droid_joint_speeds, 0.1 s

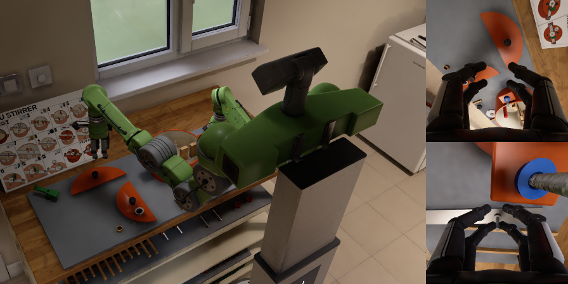R joints -5 1 55 56 121 146 120, 540 -158 58, 0 0 -100, 99 11 0, 18, tips 18 -17 147, 18 17 146, -18 10 147, -18 -8 146. L joints 16 29 69 14 121 146 -105, 601 349 202, 0 0 -100, 87 -50 0, 37, tips 18 27 147, 18 -26 147, -18 -26 147, -18 27 146. Torso joints 697. Base. Camera -630 787 1367, 60 -47 -65, -57 -82 7

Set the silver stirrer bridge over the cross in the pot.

[0.00, -0.38, 0.28, 0.17, -0.14, 0.17, -0.13, 0.85, 0.000, 0.000, 0.000, 0.000, 0.000, 0.000, 0.000, 0.000, 0.000, 0.000, 0.000, 0.000, 0.00, -0.02, 0.03, 0.00, -0.01, 0.01, -0.01, 0.71, 0.000, 0.000, 0.000, 0.000, 0.000, 0.000, 0.000, 0.000, 0.000, 0.000, 0.000, 0.000, 0.000, 0.000, 0.000, 0.00]
